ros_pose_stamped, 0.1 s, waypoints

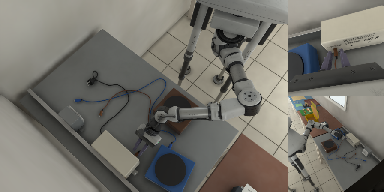R 851 -238 66, 71 -27 -65, -36 -93 0, 24. Base. Camera 1054 -128 1247, -37 -14 -92, -34 94 -1
pose: {position: {x: 0.8506, y: -0.2381, z: 0.0661}, orientation: {x: 0.895, y: -0.165, z: 0.409, w: 0.074}}
gripper: {position: 0.0244}
base: {forward: 0.0000, left: 0.0000, turn_left: 0.000}

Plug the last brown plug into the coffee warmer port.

pose: {position: {x: 0.7991, y: -0.3071, z: 0.0894}, orientation: {x: 0.902, y: -0.110, z: 0.414, w: 0.051}}
gripper: {position: 0.0325}
base: {forward: 0.0002, left: -0.0003, turn_left: 0.000}
